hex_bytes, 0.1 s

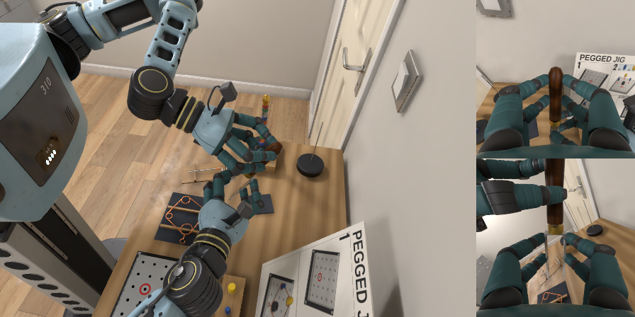R 5 473 345, 30 13 94, 80 50 -32, 24, tips 18 -21 130, 19 20 130, -19 20 130, -19 -20 130. L 51 394 349, 87 44 -21, -20 -7 -98, 14, tips 19 15 129, 19 -15 129, -19 -14 129, -19 14 129. Base. Camera 699, 0 76 65, 100 -1 0

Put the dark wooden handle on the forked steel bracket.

800800805800800800E9F8008008008008008008008008008008008007FE7FA8006E280E7ECFFF800800800800800800800800800800800800800800800
